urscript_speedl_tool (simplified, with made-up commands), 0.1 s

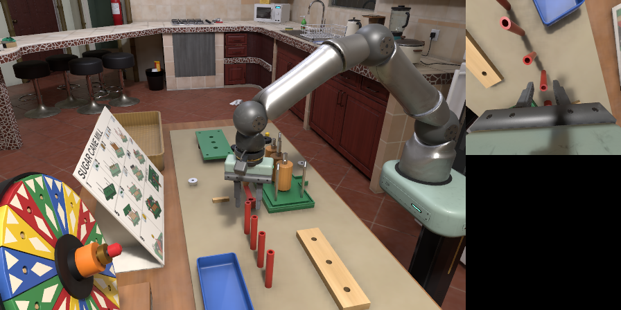R 41 486 709, 0 100 0, -99 0 17, 39. Base. Camera 592, 0 45 90, 100 -1 0

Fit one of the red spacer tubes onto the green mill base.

speedl(in_tool([-0.007, 0.002, 0.031, 0.00, 0.00, 0.00]), a=5)
rq_move(206)
set_base([0.000, 0.000, 0.00])
